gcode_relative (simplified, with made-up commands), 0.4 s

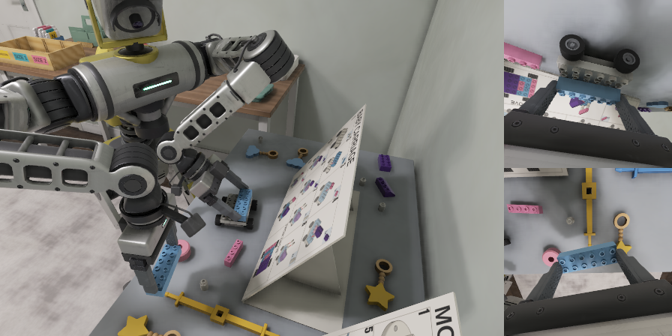R 400 -210 112, 0 0 -100, 58 -81 0, 89. L 342 37 56, 60 42 -68, -58 82 -1, 95. Base. Camera 744 -332 574, -55 57 -61, 72 70 0

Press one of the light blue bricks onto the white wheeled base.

T1 G91 G1 X0.0 Y0.0 Z0.0 A0.0 B0.0 C0.0 S78.4
T2 G91 G1 X0.1 Y0.2 Z-0.9 A0.0 B0.0 C0.0 S84.7
